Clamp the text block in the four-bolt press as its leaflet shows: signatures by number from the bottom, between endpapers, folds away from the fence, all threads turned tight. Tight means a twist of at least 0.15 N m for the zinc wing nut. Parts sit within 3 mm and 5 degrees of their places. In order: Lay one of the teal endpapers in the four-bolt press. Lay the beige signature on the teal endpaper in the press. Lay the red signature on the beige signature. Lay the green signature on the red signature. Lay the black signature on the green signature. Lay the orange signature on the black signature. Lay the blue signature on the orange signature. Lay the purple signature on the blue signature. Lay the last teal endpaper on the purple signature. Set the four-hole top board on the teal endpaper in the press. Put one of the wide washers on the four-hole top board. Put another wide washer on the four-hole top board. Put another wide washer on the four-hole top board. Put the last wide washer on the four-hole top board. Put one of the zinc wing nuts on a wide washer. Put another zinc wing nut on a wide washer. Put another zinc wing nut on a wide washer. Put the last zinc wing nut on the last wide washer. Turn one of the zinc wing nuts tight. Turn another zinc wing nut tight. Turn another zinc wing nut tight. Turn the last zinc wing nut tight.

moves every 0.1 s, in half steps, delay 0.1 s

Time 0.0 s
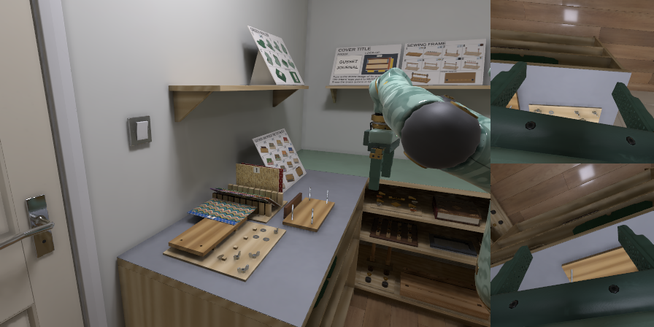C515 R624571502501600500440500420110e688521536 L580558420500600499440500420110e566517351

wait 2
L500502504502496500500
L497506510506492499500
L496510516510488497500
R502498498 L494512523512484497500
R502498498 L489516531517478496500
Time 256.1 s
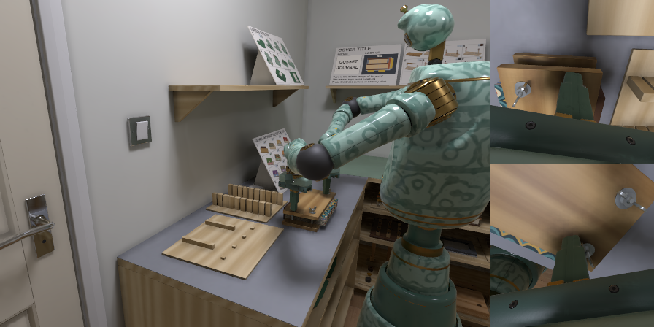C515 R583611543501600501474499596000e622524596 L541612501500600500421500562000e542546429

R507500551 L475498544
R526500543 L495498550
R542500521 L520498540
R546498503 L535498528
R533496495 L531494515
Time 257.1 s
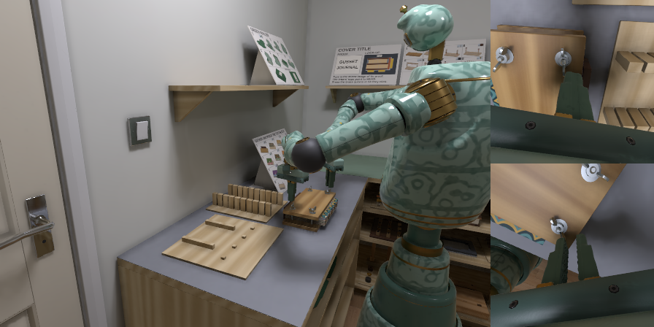C515 R590605551500600501474499596027e630520603 L543606511499600500421500561013e541545439

R486502478500502498500 L505502474500498500500
R486502478 L503502474500498500500
R494500485 L502500484
hold
L502500500
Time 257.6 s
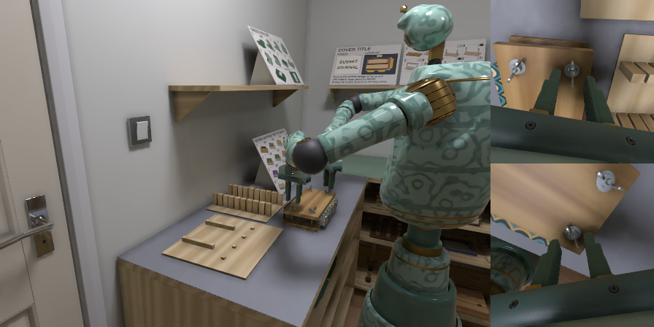C515 R588605546501600501474499597030e626520600 L544606506499600500420499560030e541544434

hold
hold
hold
R500508502498502502500 L500508500
R498518502 L500516500500502498500
R500522502500502500500 L500522500
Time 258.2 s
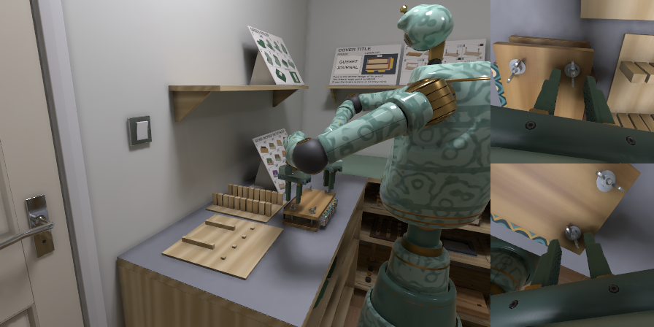C515 R588606546500600500475500597030e626521600 L544607506499600500420499560030e541544434

R500520500500502500500 L500520500500502500500
R500514500 L502514498
R502508500500502500478 L502508500500502500478
R502504500500504500500 L500504500500504500500
R500502500500512500500 L500500500500512500500
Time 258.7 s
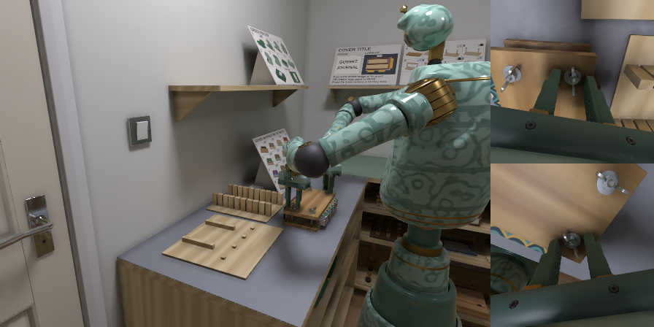C515 R587610547500600500477500597021e626524599 L544612506500600500421500562025e542547434

R500502500500550500500 L500500498500550500500
R500502500500592502500 L500500498500592502500
R500502500500616502495e516532504 L500500500500614502495
R500502500500620502500 L500500500500618502500
R502502500500620500500 L500500500500618502500
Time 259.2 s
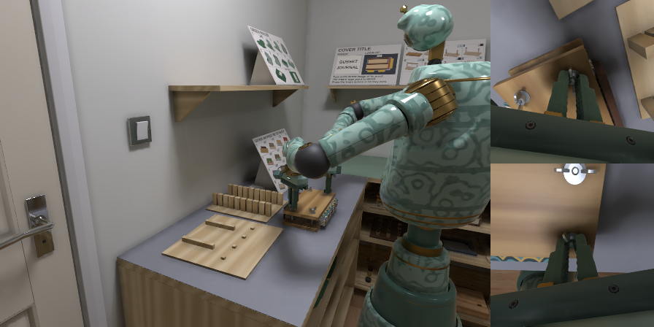C515 R587610546500600500544500590011e630531600 L544612506500600500479500598011e543548434

R502502502498620500500 L500500500500618502500
R502502502498620502500 L500500500500620502500
R502502502500620502500 L500500500500616502500
R502502502500620500500 L500500500500598502500
R502502502498614500500 L500500500500572502500
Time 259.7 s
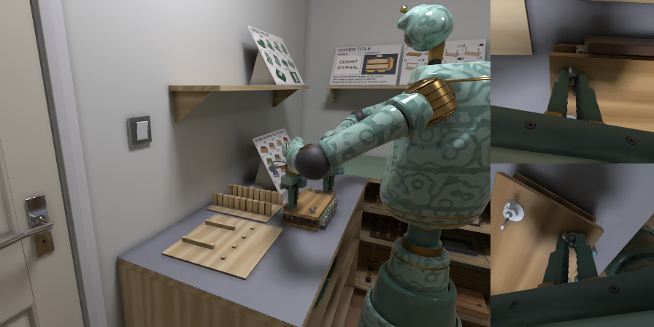C515 R587610546499600500599501513011e634539600 L544612506500600500570500571011e543548434

R502502502500588500500 L500500500500540500500
R502502502500554500500 L500500500500514500500
R502502502500526500500
R504502502500510500500
hold
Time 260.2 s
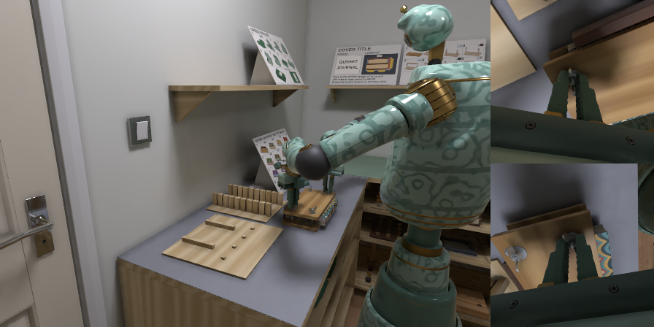C515 R587610546500600500586500449011e637546599 L544612506500600500590500544011e543548435

hold
R500500500500500500500
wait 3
R504500500500502500535 L502498502502502502535
R504502502502496498500 L502498502502496502500
R504502500502454498500 L502500500500454500500
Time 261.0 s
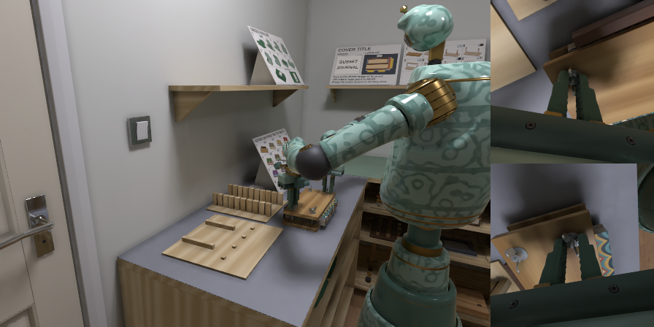C515 R587610546500600500585500447032e637546599 L544612506500600500590500543020e543548434

R500500498500408498500 L500500500500408498500
R500498500500386498500 L500498500502386498500
R500498500500382498500 L500498500502382498500
R500498500500382498500 L502500500500382498500
R500498500500382498500 L502500500500382498500
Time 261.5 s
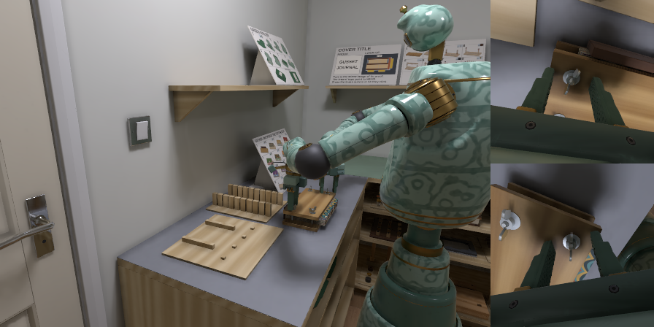C515 R588611546500600501595499533046e632537600 L544612506500600501524499597046e542547434

R500498500500380498500 L502498500500380498500
R500498498500380498500 L500498498500380498500
R500498498500382498500 L500500498500382498500
R502498500500382498500 L500500500500382498500
R502498500500382498500 L500498500500382498500
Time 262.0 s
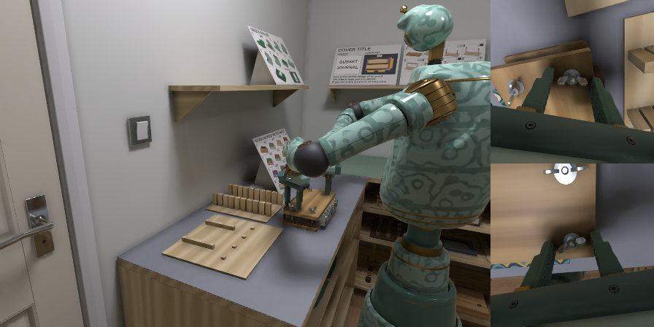C515 R588611546500600501513499599046e627527599 L544612506500600500424500565046e542546435

R500498500500382498500 L502498500500382500500e500502500
R500498500500382498500 L502500500500382500500
R500500498498382498500e479460488 L502500500502382498500
R500500498500382498500 L500498500502380498500
R500498500500394498462 L500500498500392498462
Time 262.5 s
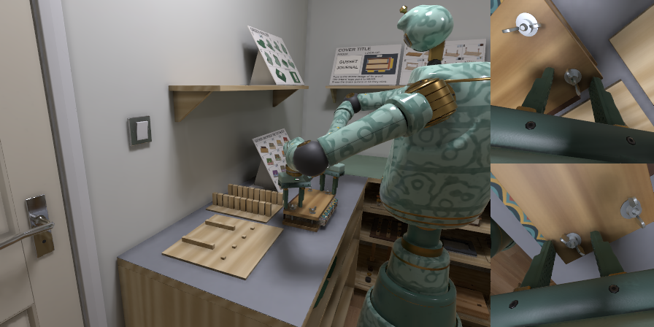C515 R588611547500600501424500564046e623519598 L544612506499600500404499471046e542546435

R502498500500448498500 L500500498500448498500
R502500500500512500500 L502500500500512500500
R502502500500568502500 L502500500500568502500
R502502500500602502500 L502500500500602502500
R502502500498616502500 L502500500500616500500
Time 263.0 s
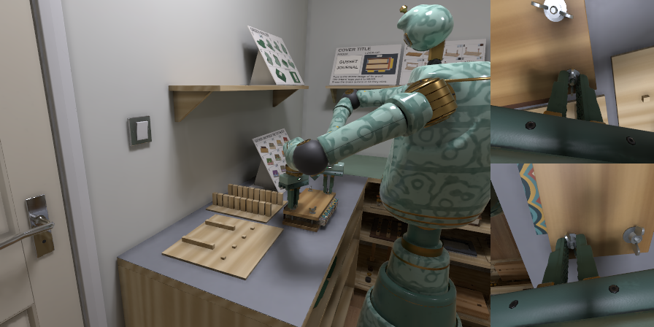C515 R588611547500600501411499545012e622516597 L544612506499600500414499449012e541545435

R502500500498620502490 L502500500498620500490
R502500500500620502500 L502500500498620502500
R502500500500620502500 L502500500500618502500
R502502500500620502500 L502500500500618502500
R502502500500620502500 L502500500500618504500
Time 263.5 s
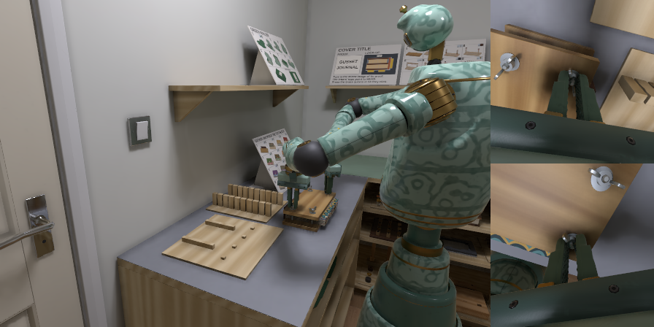C515 R588611546500600501509499600011e628528600 L544612506500600500421500562011e542546435

R502502500500618502500 L502500500500618504500
R502502502500620502500 L502500500500620502500
R502502502500618502500e518534500 L502500500500618502500
R502502502500618502500 L502500500500618502500
R502502502500618502500 L502500500500618502500
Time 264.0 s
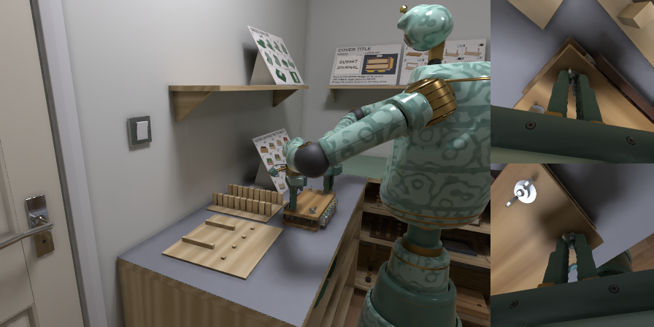C515 R587611546500600501593500538011e633538600 L544612506500600500519500598011e542547435

R504502502500618502500 L502500500500616502500
R504502502500602502500 L502500500500602502500e504510498
R504502502500582502500 L502500500500582502500
R504502502500548500500 L502500500500548502500
R504502502500518500500
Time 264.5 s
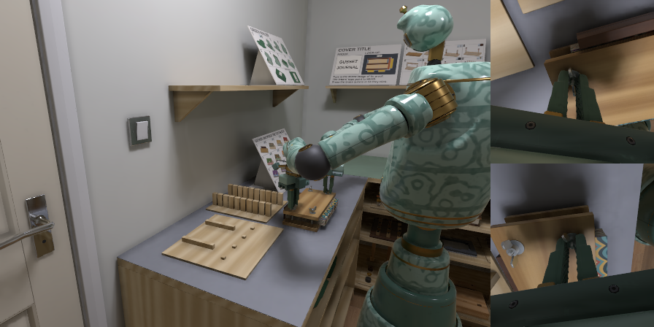C515 R587611546500600501587500450011e637546598 L544612506500600500589500546011e543548434

hold
hold
R502500500
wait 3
R502500500500502500535 L502498500498502500535
R504500500500496500500 L502498500498496500500
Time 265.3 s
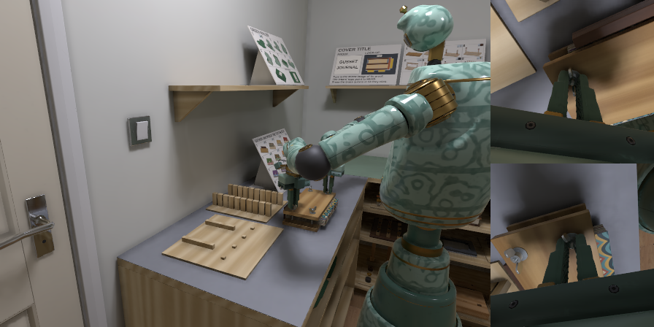C515 R587611546500600501585500447014e637546598 L544612506500600500590500543011e543548434

R504500500500454498500 L502498500500454500500
R502498500500408498500 L502498500500408498500
R498498500500384498500 L502498500500384498500
R500498500500380498500 L502498500500378498500
R500498500500382498500 L500498500500380500500
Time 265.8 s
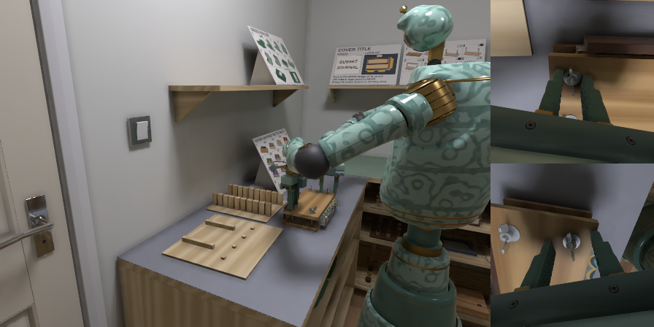C515 R588611546501600501599499511046e633539600 L544612506500600499545500589046e542547435

R500498500500382500500 L500500500500380500500
R500498500498382500500 L500500500502382500500
R500498498500380498500 L500498498502380500500
R500498498500382498500 L500498498500380498500
R500498498500382498500 L500500500500382498500
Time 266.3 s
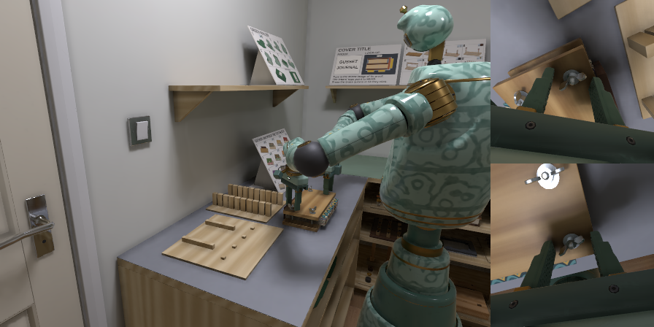C515 R588611547500600501544499590046e630531600 L544612506499600500449500586046e542546435

R500498500500382498500 L502500500500382498500
R502498500500380498500 L502498500500382500500
R502500500500382498500 L500498500500382500500
R500500498500382498500e479460490 L500498500500380498500e500502500
R500498500500380498500 L500500500502380498500
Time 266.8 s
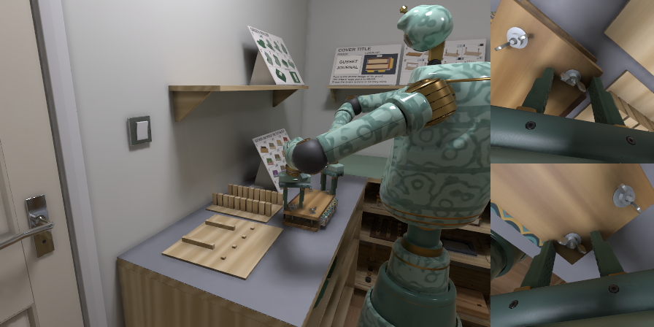C515 R588611546500600501432500573046e623519598 L544612506500600499402499482046e541545435

R500498500500392498462 L500500500502392500462
R500500500500446500500 L502500500500446500500
R502500500498512500500 L502500500500510500500
R502500500498568500500 L502500500500568500500
R502500500500602500500 L502500500500604500500
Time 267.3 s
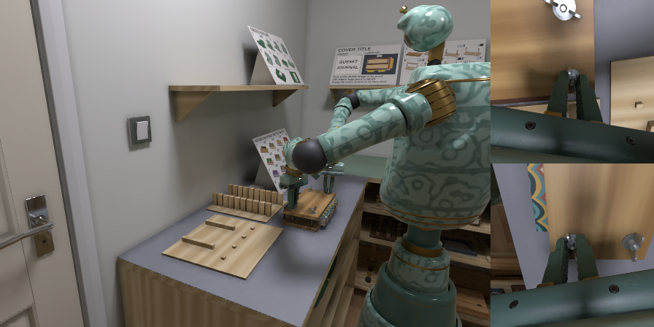C515 R588611547500600500407500536012e622517597 L544612506500600500420500441012e541545435

R502500500500616502500 L502500500498618500495
R502500498500620502490 L502500500498618502500
R502500500500620502500 L502500500500618502500
R502500500500620502500 L502500500500620502500
R502500500500620502500 L502500500500620502500
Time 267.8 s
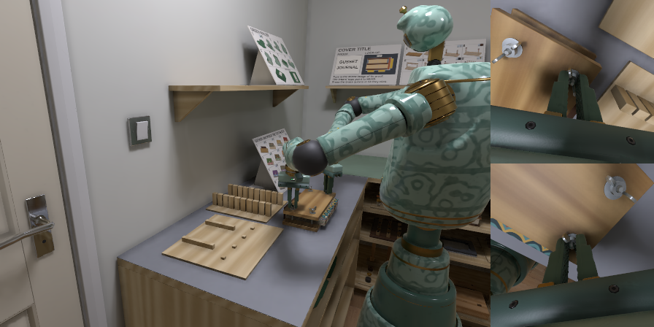C515 R588611546500600501476499597011e626525599 L544612506500600499405500532011e541546435

R502500500500618502500 L502500500500618502500
R502500500500618502500e518532502 L502500500500618502500
R502500500500620502500 L502500500500620502500
R502500500500620502500 L502500500500620502500
R502500500500614502500 L502500500500614502500
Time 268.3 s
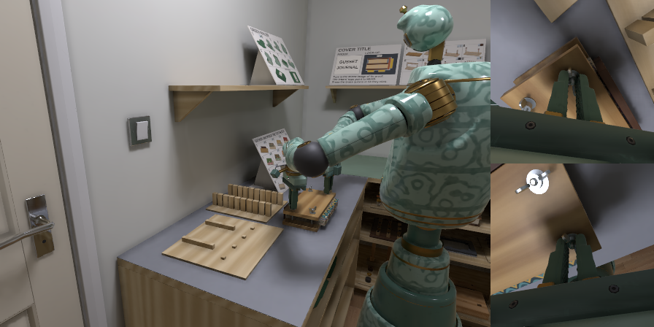C515 R587611546500600501576499565011e631534600 L544612506500600499486501599011e542546435

R502500500500586502500 L502500500500588502500
R502500500500556502500 L502500500500558502500
R502500500500542500500 L502500500500542500500
R502500500500540500500 L502500500500540500500
R502500500500540500500 L502500500500540500500
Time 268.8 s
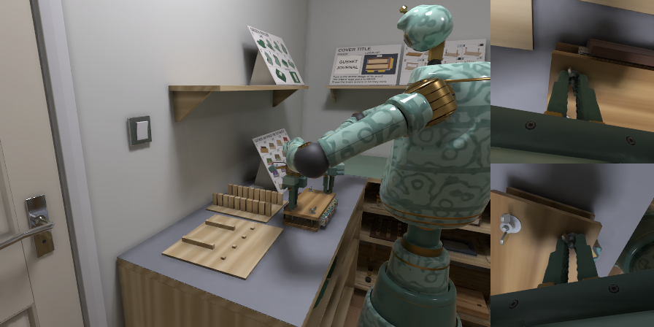C515 R587611546500600501600500496011e635542599 L544612506500600499558501581011e542547435

R504500500500540500500 L502500500500538500500
R504500500500534500500 L502500500500534500500
R504500500500528500500 L502500500500530500500
R504500500500526502500 L502500500500526500500
R504500500500526502500 L502500500500526500500
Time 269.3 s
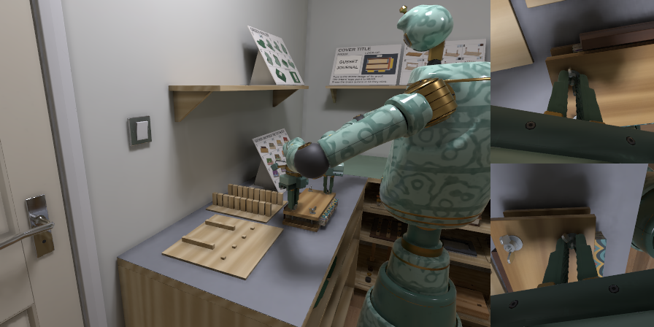C515 R587611546501600501595500467011e636545599 L544612506500600500579500561011e542547435

R504500500500526500500 L502500500500526500500
R504500500500524500500 L502500500500524500500
R504500500500516500500 L502500500500516500500
hold
hold
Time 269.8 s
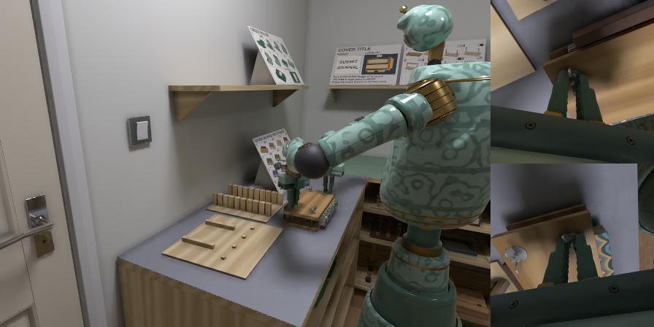C515 R587611546500600501585500448011e637547598 L544612506500600500590500543011e542547435

R502500500500502498535 L502500500500502502535
R502500500500496498500 L502498500500496502500
R500498498500452500500 L500498500502454500500
R500498498500406500500 L498498500502408498500e502504498
R500498498500386498500 L500500500500386498500
